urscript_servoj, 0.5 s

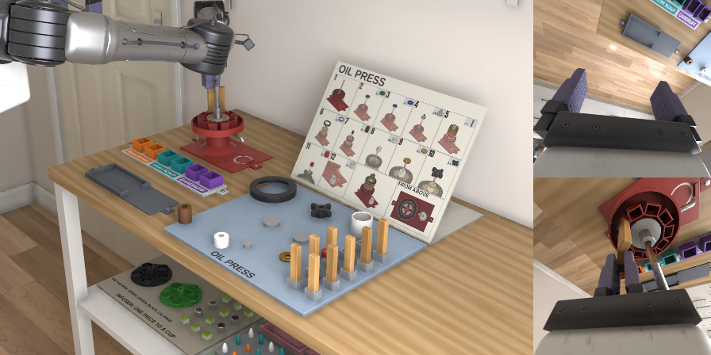R joints 73 25 -76 61 73 -88 73, 664 -201 173, 0 0 -100, -61 -79 0, 11. L joints 98 14 -81 113 101 -97 94, 378 -30 387, 0 0 -100, -12 -99 0, 94. Torso joints 461. Base. Camera -989 -1202 837, 80 41 -44, 46 -89 1
servoj([1.2759, 0.4320, -1.3241, 1.0722, 1.2808, -1.5423, 1.2709]) # right
rq_move(226) # right
servoj([1.7137, 0.2358, -1.4171, 1.9682, 1.7708, -1.6917, 1.6351]) # left
rq_move(0) # left
set_torso([0.461])
set_base([0.000, 0.000, 0.0000])

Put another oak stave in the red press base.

rq_move(198) # right
set_base([0.000, 0.000, -0.0004])
